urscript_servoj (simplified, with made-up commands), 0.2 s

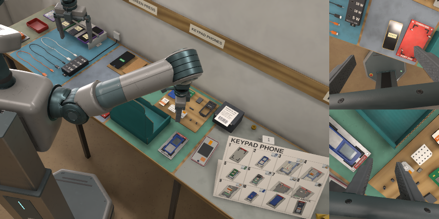R joints -10 124 -35 118 -71 37 -87, 351 -603 90, -1 0 -100, 99 12 -1, 49. L joints 111 8 -85 93 112 -96 87, 518 -67 348, 0 0 -100, 0 -100 0, 128. Torso joints 705. Base. Camera -593 -632 1279, 63 7 -77, 16 -99 5
right: servoj([-0.1808, 2.1590, -0.6111, 2.0532, -1.2382, 0.6473, -1.5125])
right: rq_move(157)
left: servoj([1.9422, 0.1403, -1.4823, 1.6283, 1.9461, -1.6840, 1.5249])
left: rq_move(0)
set_torso([0.705])
set_base([0.000, 0.000, 0.0000])

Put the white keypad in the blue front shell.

right: servoj([-0.3727, 2.1739, -0.4153, 1.9694, -1.1725, 0.6399, -1.1706])
left: servoj([1.9410, 0.1412, -1.4826, 1.6309, 1.9459, -1.6826, 1.5263])
set_torso([0.706])
set_base([0.000, 0.000, 0.0001])
